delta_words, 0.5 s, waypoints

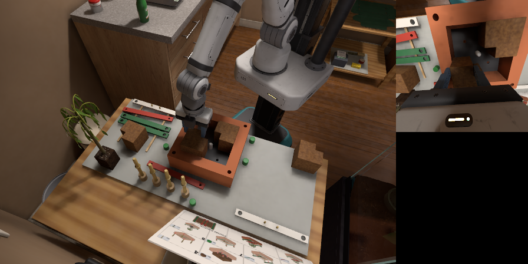R -21 660 466, 0 100 0, 93 0 -38, 55. Camera 797, -1 82 57, 100 1 0

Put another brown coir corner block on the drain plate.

R left 2 down 26 near 1 tipaway 0 close 10
